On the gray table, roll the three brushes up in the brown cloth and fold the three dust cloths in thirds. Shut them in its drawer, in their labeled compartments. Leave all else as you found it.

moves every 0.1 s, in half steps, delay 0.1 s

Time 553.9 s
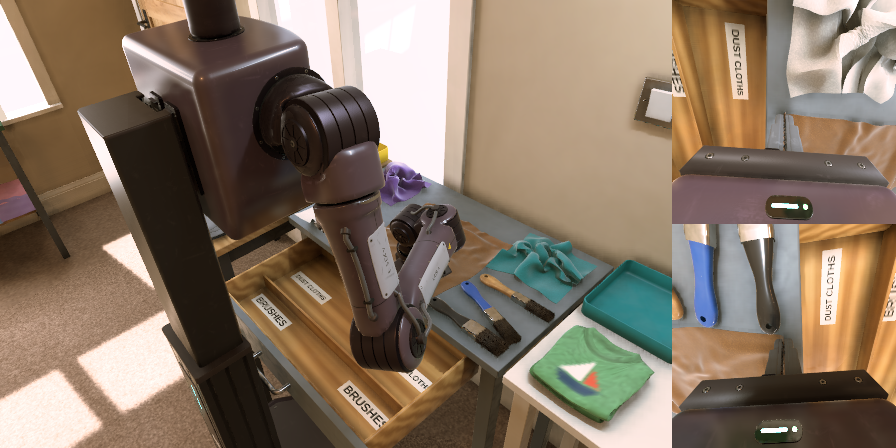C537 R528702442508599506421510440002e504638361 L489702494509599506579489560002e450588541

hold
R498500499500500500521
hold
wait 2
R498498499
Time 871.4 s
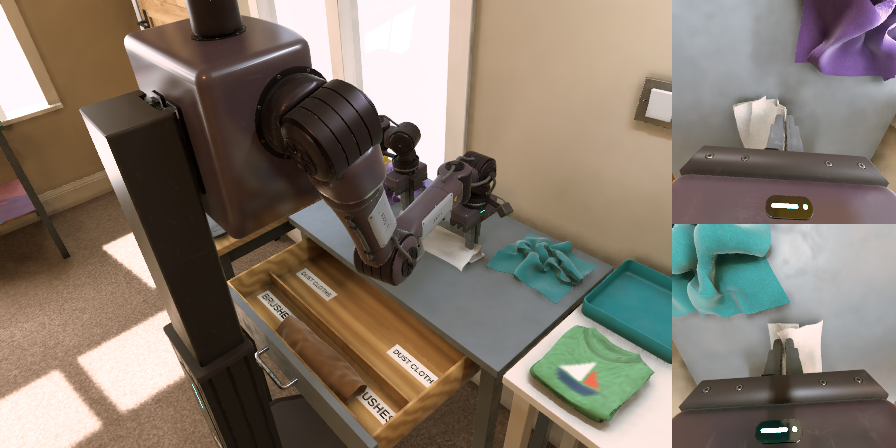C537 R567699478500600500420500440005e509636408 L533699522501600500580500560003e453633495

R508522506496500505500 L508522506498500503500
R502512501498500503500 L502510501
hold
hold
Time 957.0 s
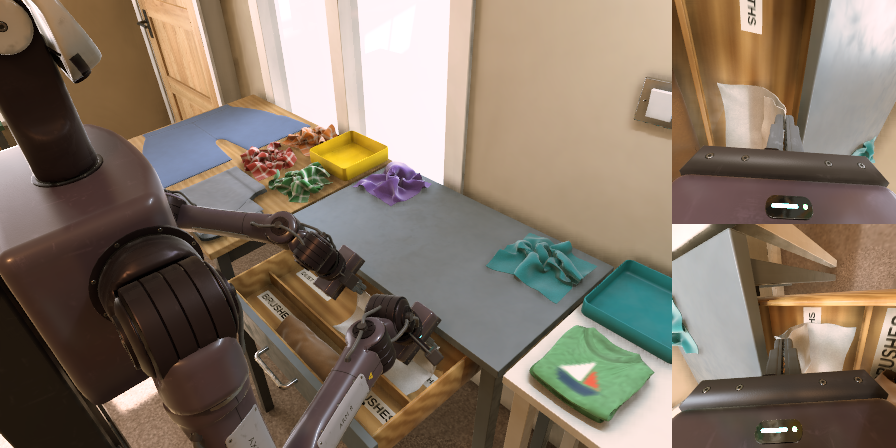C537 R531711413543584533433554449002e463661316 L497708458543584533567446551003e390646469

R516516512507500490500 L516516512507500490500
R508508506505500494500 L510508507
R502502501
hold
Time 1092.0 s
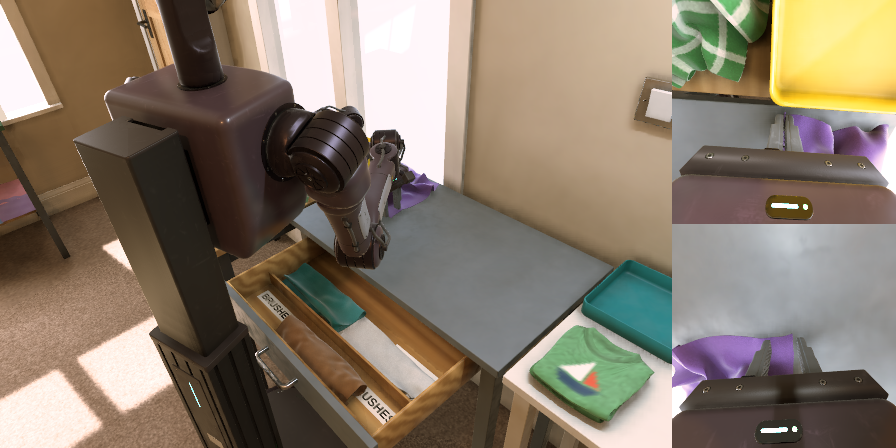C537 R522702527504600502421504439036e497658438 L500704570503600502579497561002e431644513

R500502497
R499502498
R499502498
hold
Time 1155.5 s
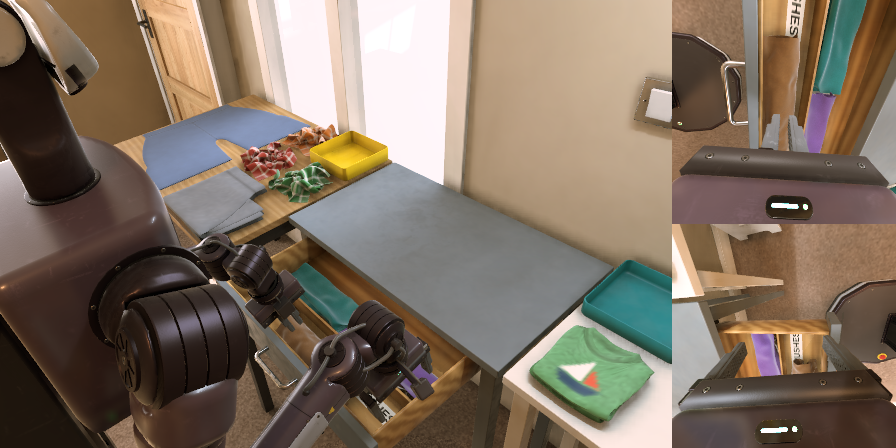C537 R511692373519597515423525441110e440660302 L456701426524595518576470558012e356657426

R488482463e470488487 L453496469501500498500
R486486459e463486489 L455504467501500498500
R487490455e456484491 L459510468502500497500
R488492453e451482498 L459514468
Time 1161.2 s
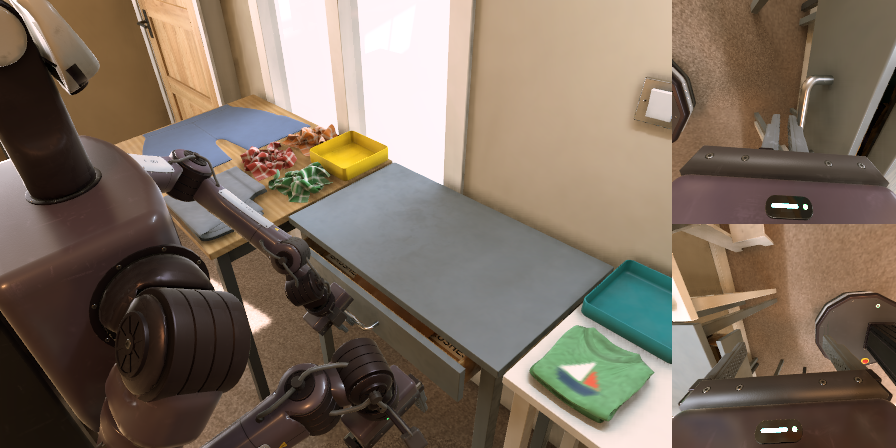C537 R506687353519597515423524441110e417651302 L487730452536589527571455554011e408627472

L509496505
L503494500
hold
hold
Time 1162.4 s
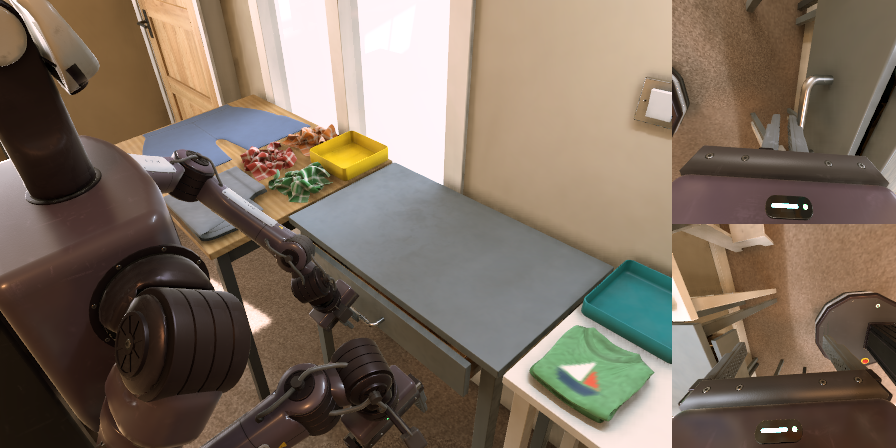C537 R505687353519597515423524441110e417651302 L490730453537589528571454554011e409627472

L509494505
L509494505
L508494503
L508494503
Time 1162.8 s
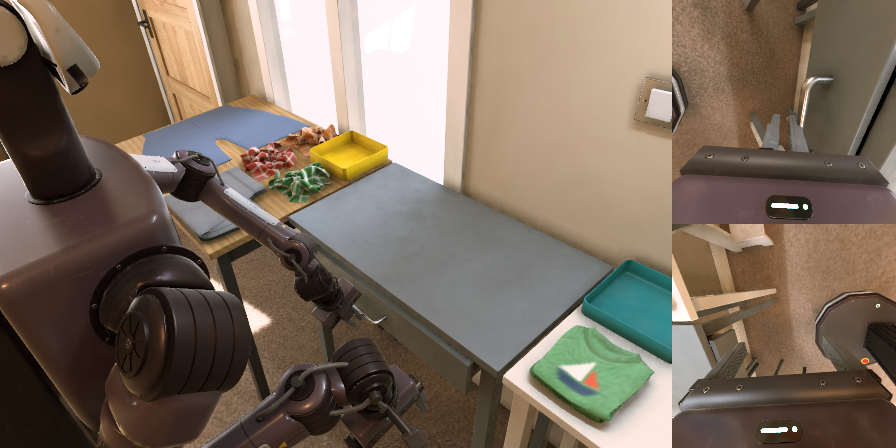C537 R506687353519597515423524441110e417651302 L491730455537589528571454554011e409627472

L508494503
L509494505503500500500
L509494505
L508494503
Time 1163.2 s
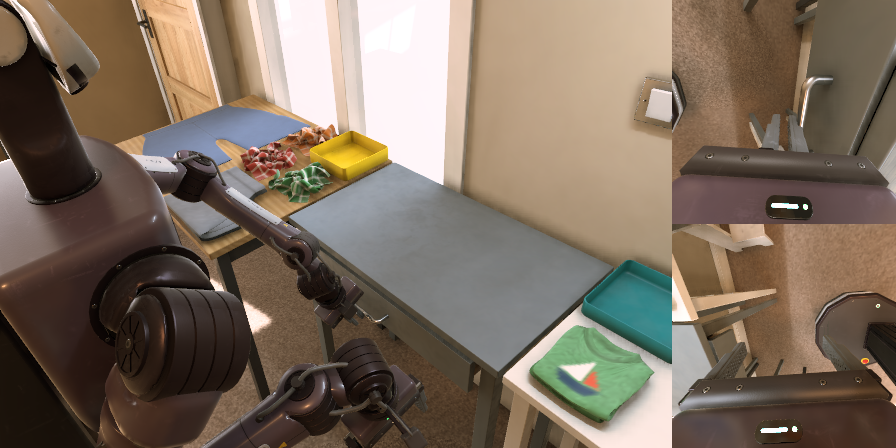C537 R506687353519597515423524441110e417651302 L493730456537589528571454553011e411627471

L508494503e510492500
L508494503
L508494503
L508494503501502498500
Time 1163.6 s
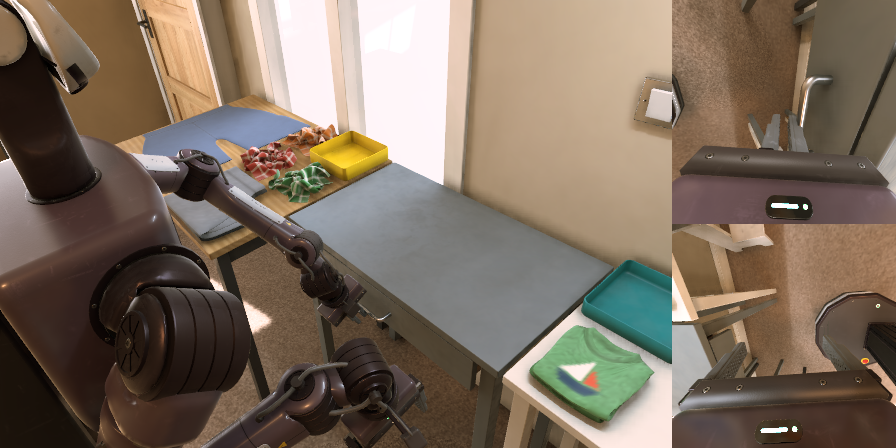C537 R506687353519597515423524441110e417651302 L494730457537589528571454553011e412626471

L509492505
L512492504
L500500500500500500500
L501496498501500498500
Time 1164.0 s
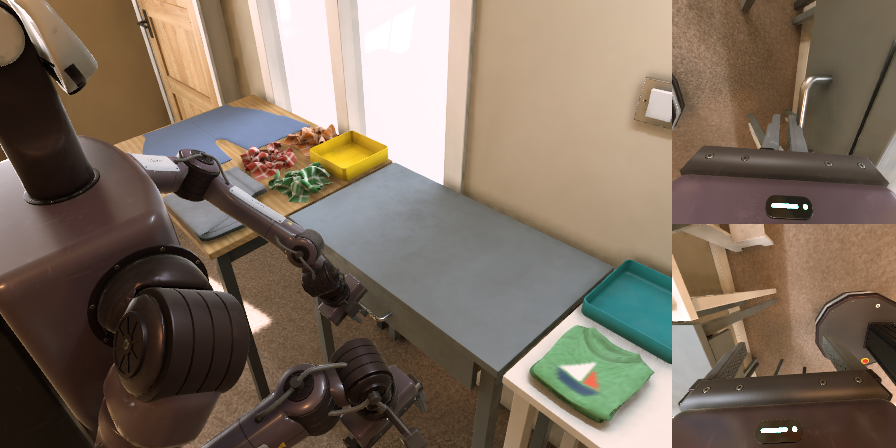C537 R505687353519597515423524441110e417651302 L495730457536589528571454553010e412626471

hold
L501496498
hold
hold
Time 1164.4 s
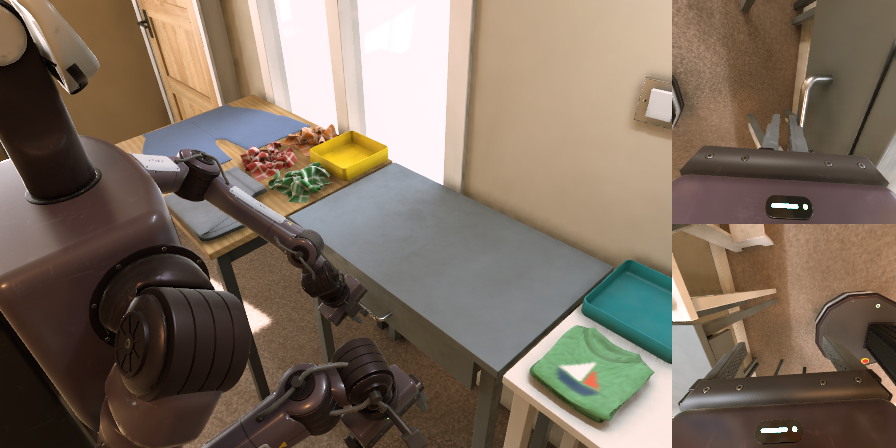C537 R506687353519597515423524441110e417651302 L495730457537589528571454553011e412626471

L490490487502500497500
L476486476501498496500
L462490473
L458492475
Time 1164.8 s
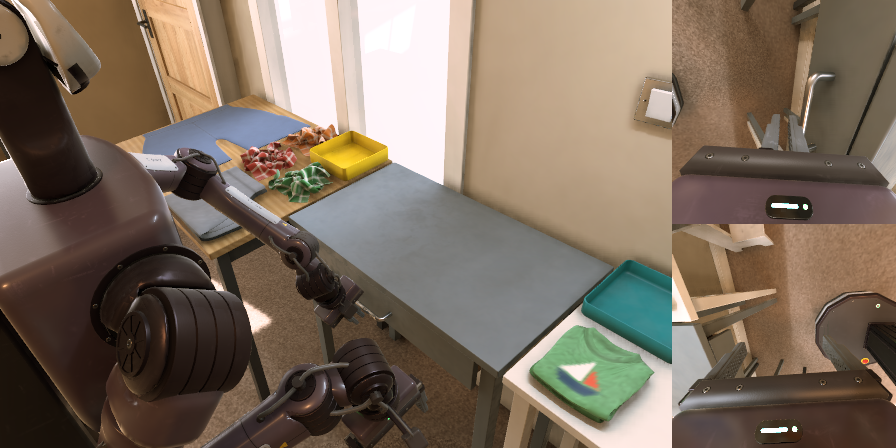C537 R506687353519597515423524441110e417651302 L491728453538588529570452553012e409626472

L460490477
L462490478
L464490477500500503500
L466490479e489494507
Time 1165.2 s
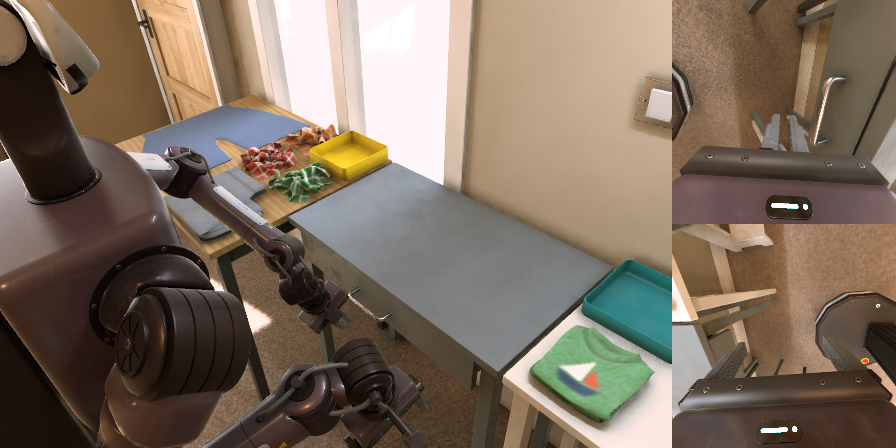C537 R506687353519597515423524441110e417651303 L483726449538588529570452553012e405626474

L478492486499500502500
hold
hold
hold
L474480500498500503540
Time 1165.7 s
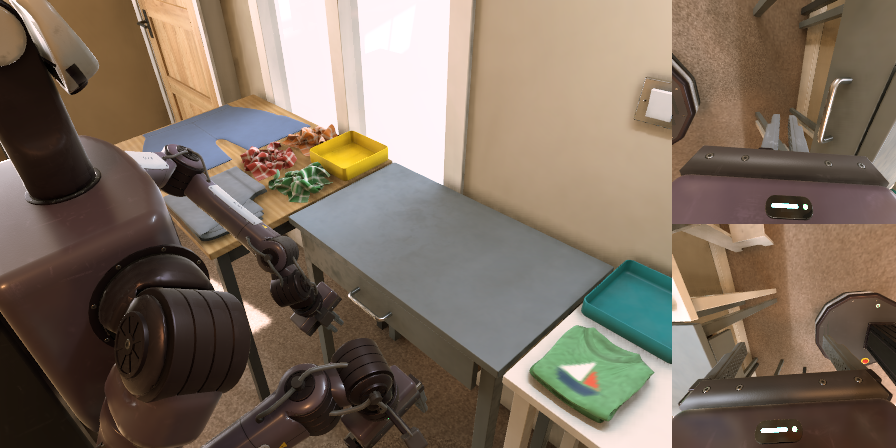C537 R506687353519597515423524441110e417651302 L480725447537589528570454554012e403625475

L450460502496502505540
L441450505495502506540
L441452505495500506540
L444452504495500506540
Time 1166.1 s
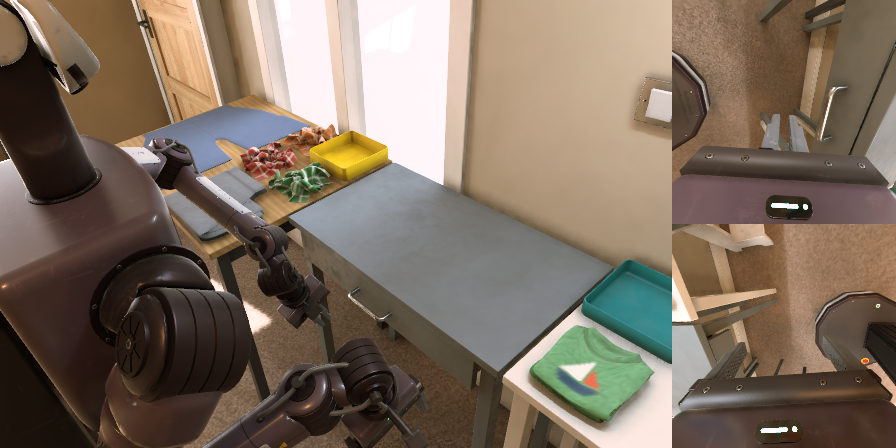C537 R506687353519597515423524441110e417651302 L471718447534590526572457554014e395621479

L442454503494500508540
L443454501494500508540
L445454503495500509540
L448456508497500508540
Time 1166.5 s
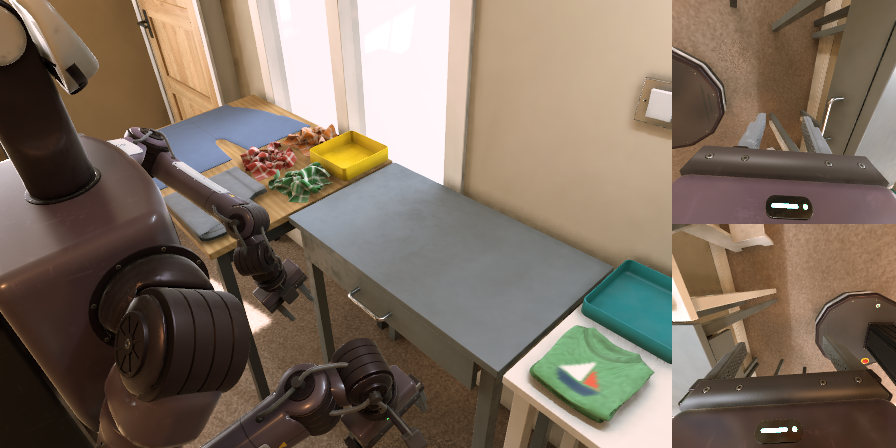C537 R506687353519597515423524441110e417651303 L457706449529593521575464556052e382613482

L450458512495500506540
L452460513495500506540
L453460514498500506540
L455460513498500506540
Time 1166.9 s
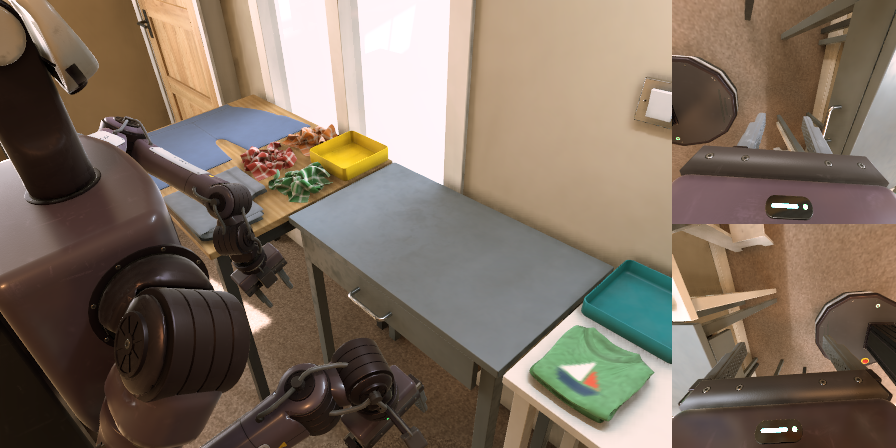C537 R505687353519597515423524441110e417651303 L446697451525595518576469557066e371606483

L453460512495500506537
L453460512495500506500
L456464511496500505500
L474478508
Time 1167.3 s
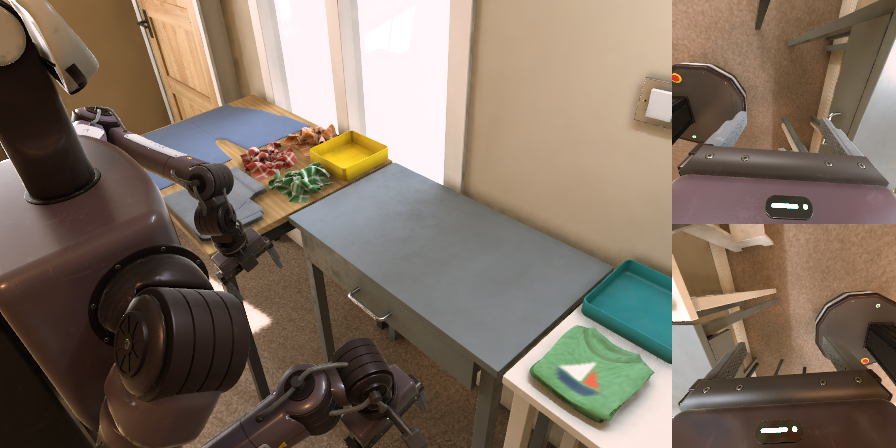C537 R505687353519597515423524441110e417651303 L437690454521597515577474558110e363601482

L492492501
L500498497500500503500
hold
L500500497500500500500
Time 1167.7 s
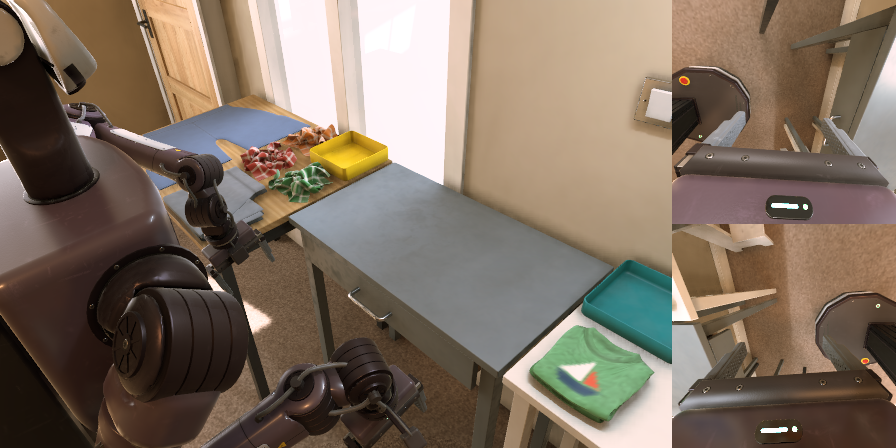C537 R505687353519597515423524441110e417651302 L434687455519597515578476558110e359599481

hold
hold
L500498497
hold
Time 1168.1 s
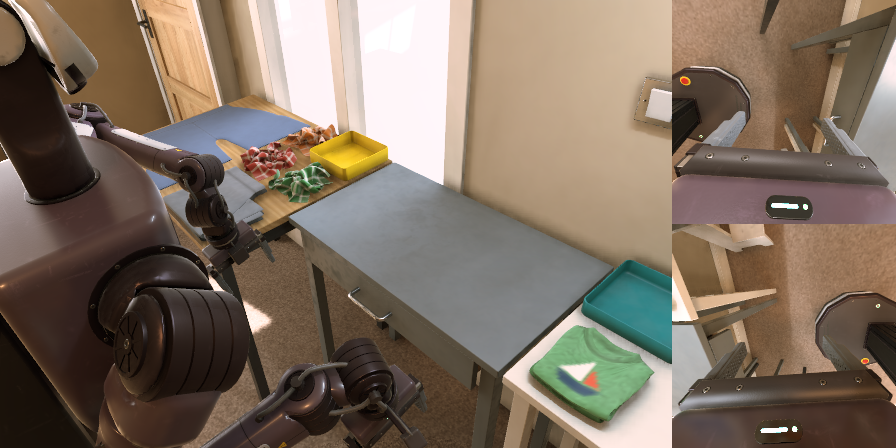C537 R505687353519597515423524441110e417651302 L434687455520597515578476558110e359599481

hold
hold
hold
hold
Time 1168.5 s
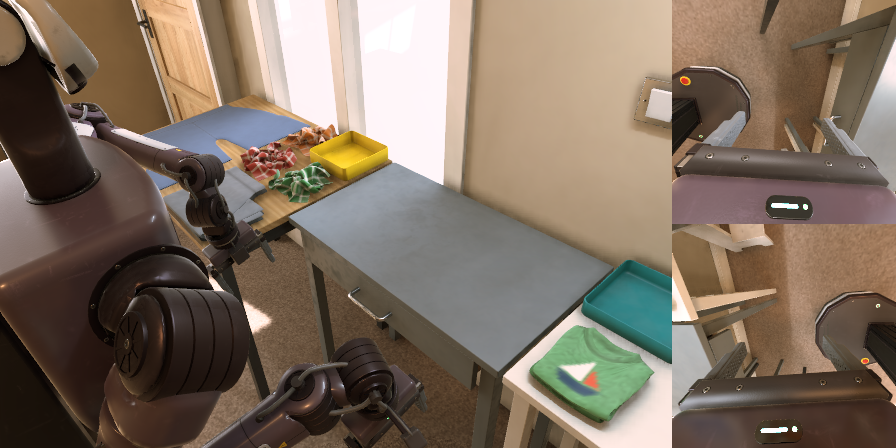C537 R505687353519597515423524441110e417651302 L434687455520597514578476558110e359599481

hold
hold
hold
hold
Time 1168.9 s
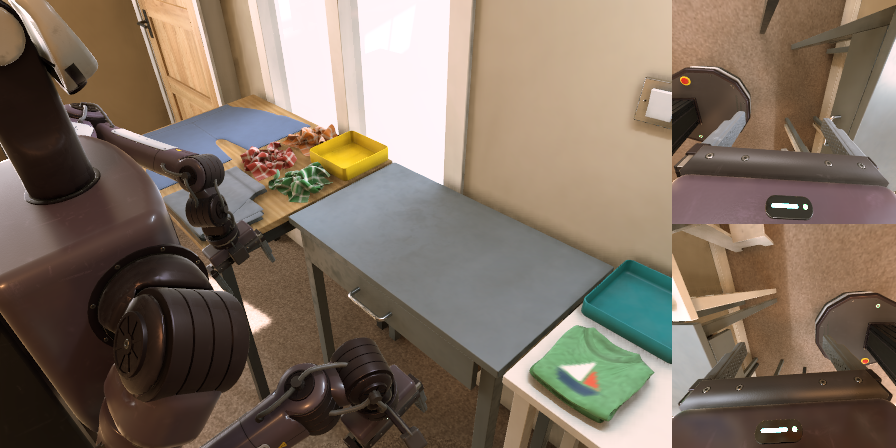C537 R505687353519597515423524441110e417651302 L434687455520597514578476558110e359599481

hold
hold
hold
hold
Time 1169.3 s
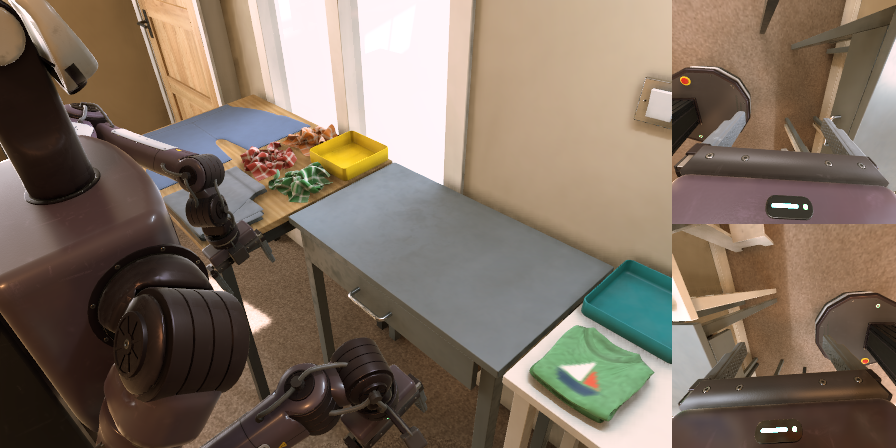C537 R505687353519597515423524441110e417651302 L434687455520597514578476558110e359599481

done
